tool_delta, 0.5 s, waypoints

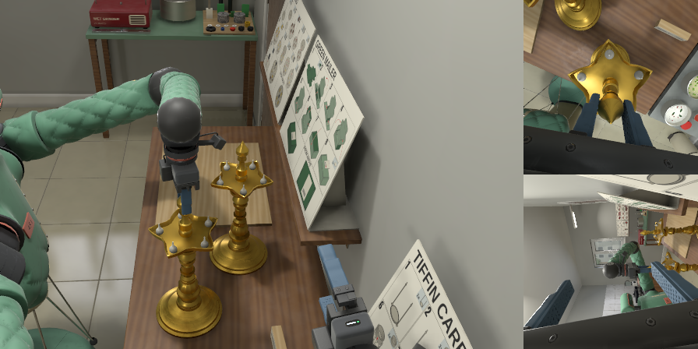R 123 553 499, -20 -7 98, 14 99 10, 110. L -130 723 861, 1 100 0, 33 0 -95, 32. Camera 1087, 3 59 80, 100 -5 0

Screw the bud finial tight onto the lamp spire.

R500500499 L500501501500500491515
